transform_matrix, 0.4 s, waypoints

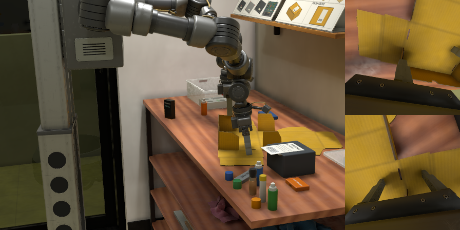R 552 -78 796, 14 -2 -99, -17 -99 0, 99. L 531 154 861, 2 0 -100, -17 -99 0, 0. Base. Camera 149 -1831 1406, 8 96 -26, 100 -9 -3
right matrix: 0.975 -0.170 0.141 0.552 -0.168 -0.986 -0.024 -0.078 0.143 0.000 -0.990 0.796; gripper: 0.099
left matrix: 0.986 -0.166 0.023 0.531 -0.166 -0.986 -0.005 0.154 0.023 0.001 -1.000 0.861; gripper: 0.000
base: 0.000 0.000 0.000

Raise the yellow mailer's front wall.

right matrix: 0.916 -0.170 0.364 0.550 -0.156 -0.985 -0.068 -0.077 0.371 0.005 -0.929 0.784; gripper: 0.100
left matrix: 0.986 -0.166 0.024 0.535 -0.165 -0.986 -0.005 0.155 0.024 0.001 -1.000 0.857
